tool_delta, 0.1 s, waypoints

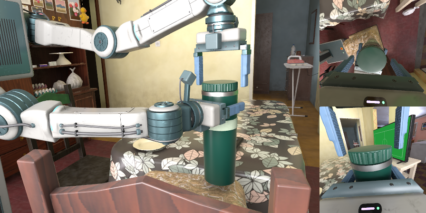R 160 142 605, 76 0 65, 65 0 -76, 85. L 148 78 591, 0 100 -1, 75 -1 -66, 110. Camera 454, -1 22 97, 100 6 0

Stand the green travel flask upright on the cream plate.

R502500500500500500490 L500500453
